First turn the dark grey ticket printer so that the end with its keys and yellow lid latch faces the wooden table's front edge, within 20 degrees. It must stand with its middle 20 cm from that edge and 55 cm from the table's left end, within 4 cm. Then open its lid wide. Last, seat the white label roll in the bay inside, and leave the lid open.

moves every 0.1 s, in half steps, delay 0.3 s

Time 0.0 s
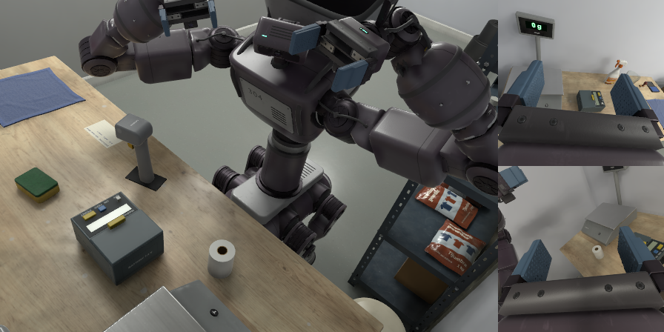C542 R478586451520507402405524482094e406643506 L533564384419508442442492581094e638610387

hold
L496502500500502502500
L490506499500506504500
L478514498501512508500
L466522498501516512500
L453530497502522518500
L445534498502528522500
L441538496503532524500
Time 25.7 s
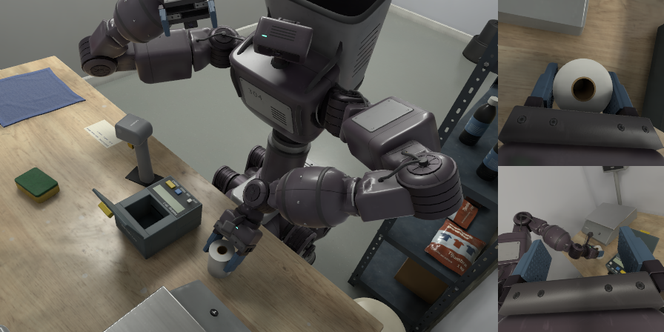C542 R478586452520507402405524482094e406643506 L507691372455575451426500568060e594609368

L509474507514510484500
L511472509520512478500
L513478511523514473500
L513484513523516473500
L512492515523516471500e498488504
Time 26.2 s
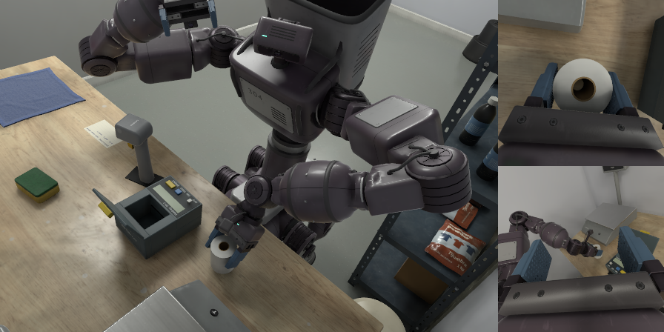C542 R478586452520507402405524482094e406643506 L509686373460583461431500572060e598604370

L512496517523516471500e490494501
L512500517523516469500e484498498
L512504517521516470500e474492499
L510506517519518468500e466492498
L510510519519516468500
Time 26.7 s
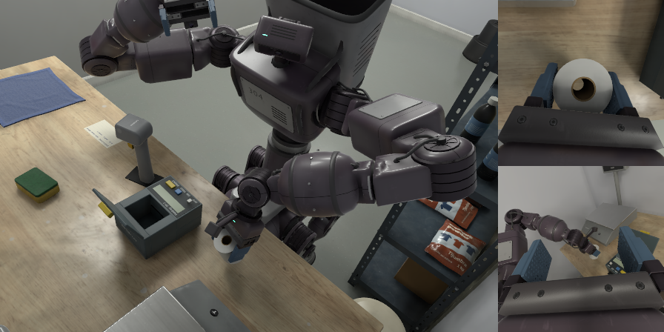C542 R478586452520507402405524482094e406643506 L512684377478596485442500581060e597601371

L512518521519516468500
L510524519517516468500
L510524521514516466500
L508522521514514466500
L504526516514510466500
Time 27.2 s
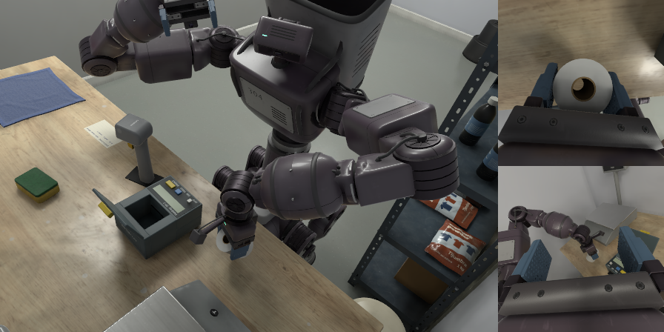C542 R477586451520507402405524482094e406643506 L514687382505600503454500589060e587601370

L496528504513506470500
L492528499509504475500
L494530497506500485500e458516499
L496524496
L498512496
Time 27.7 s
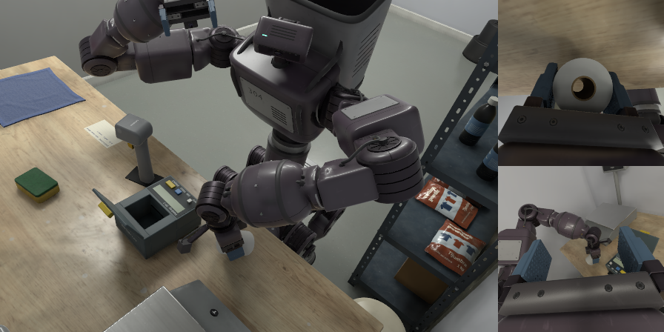C542 R477586452520507402405524482094e406643506 L514693385532594513462500593060e571604369

L500504500
hold
hold
L500504500500500500518
hold
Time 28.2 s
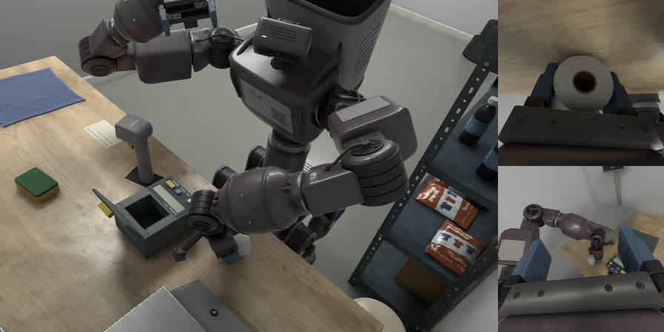C542 R478586452520507402405524482094e406643506 L513695385535593514462500592060e568606369

hold
hold
hold
hold
L500496500500500502516
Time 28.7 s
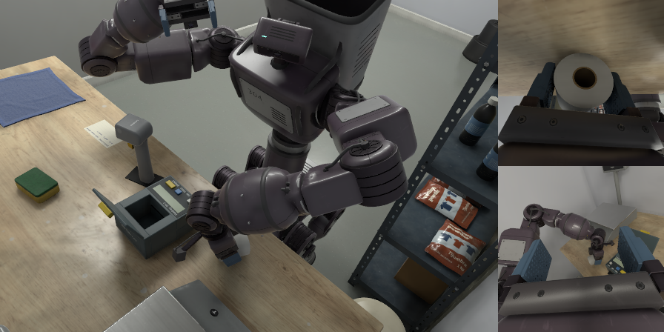C542 R478586451520507402405524482094e406643506 L513696385535592515462500592078e568606369

L500490498498496504500
L498478498495492509500
L498462500492484515500
L496452500490478521500
L500458500488472521500
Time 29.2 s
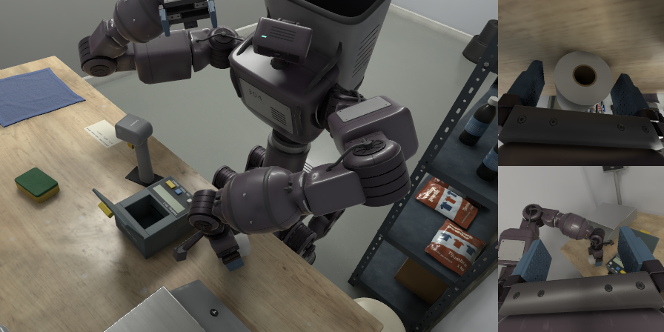C542 R478586451520507402405524482094e406643506 L513694385532594514459500591094e570605369

L500470500486470520500
L502480502486468518500
L504484502486468516500e535480508
L506484499486468516500
L504484500486468516500
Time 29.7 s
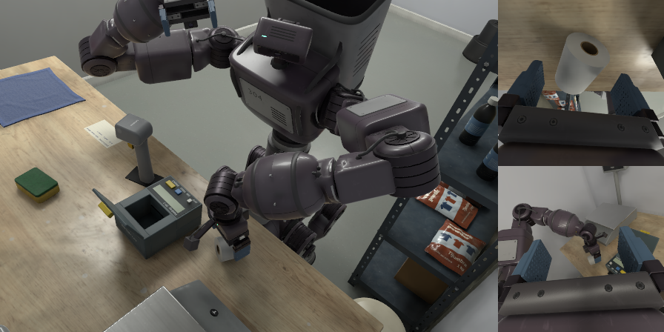C542 R477586451520507402405524482094e406643506 L513685385512599508439501579094e582599370

L504488500486468516500
L504490498483468512500
L502492498481468508500
L500494498478468504500
L500498496478468504500e490502499
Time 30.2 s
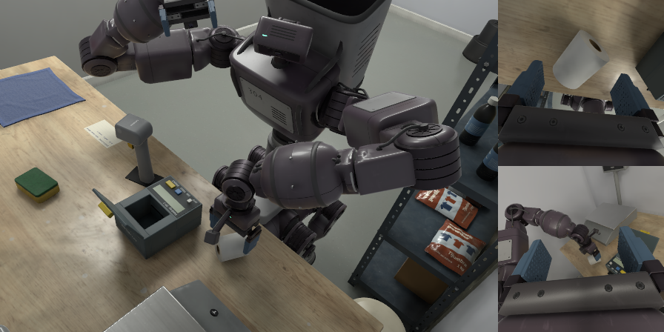C542 R477586451520507402405524482094e406643506 L514681385499600496419501558094e590596372

L500498496478468504500
L501498494478468502500
L502496496478468502500
L502498498478468502500
L502498496478468502500
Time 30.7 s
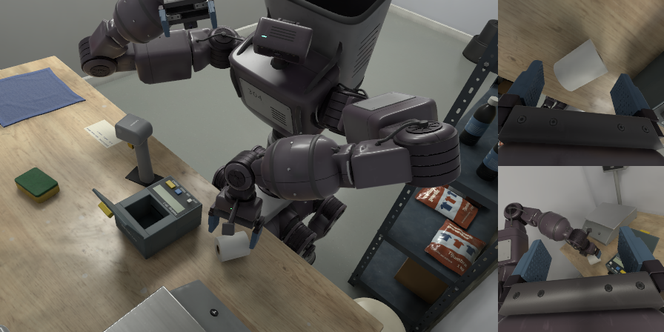C542 R478586451520507402405524482094e406643506 L514680384499597477406507532094e587594372

L502498496476468503500
L502496496476470503500
L502496498478470502500
L502496496478468502500
L502498496478468502500e457492509
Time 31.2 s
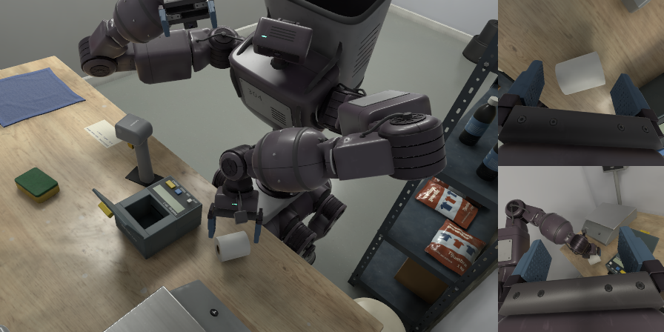C542 R478586452520507402405524482094e406643506 L515680383506591458400508503094e579592373

L504496498478468502500
L504496498478468504500e466500504
L504498498478470504500e471518495
L502500498484478502500
L500498498490486501500
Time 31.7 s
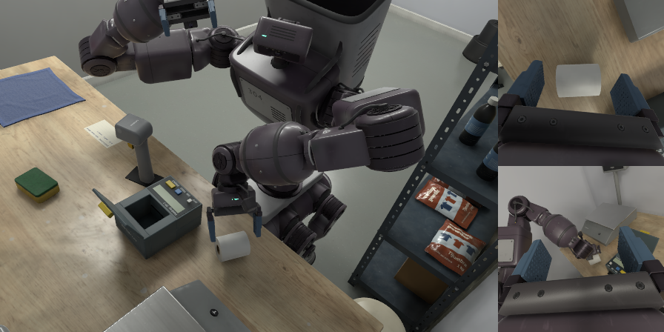C542 R478586452520507402405524482094e406643506 L516678382518582445404503474094e569591375

L500496500494492501500
hold
hold
hold
L502506500
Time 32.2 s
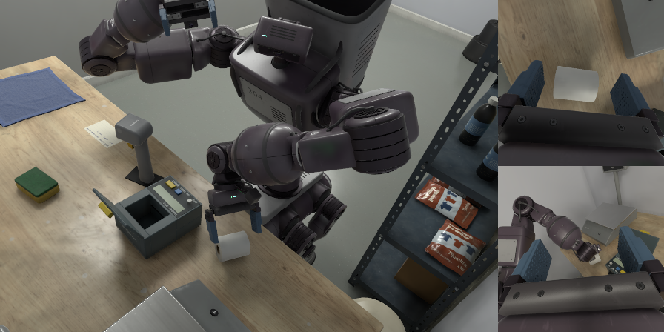C542 R478586452520507402405524482094e406643506 L516678382524576440408499462094e566593375

L502512500
L502520500
L500522498500500500487
L500518500
L500512500
